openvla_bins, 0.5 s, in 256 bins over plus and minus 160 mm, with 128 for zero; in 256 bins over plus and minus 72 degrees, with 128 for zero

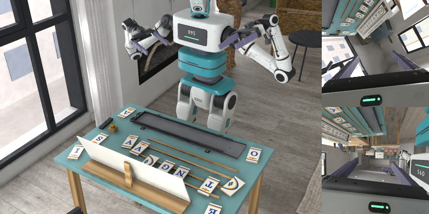R -26 -324 1997, 63 60 -49, 78 -44 45, 128. L 314 -281 1685, -81 53 -26, 38 14 -91, 128. Base. Camera 1168, -4 -85 -52

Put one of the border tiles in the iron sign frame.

128 128 128 128 128 128 255 129 128 128 128 128 128 255 205 134 142
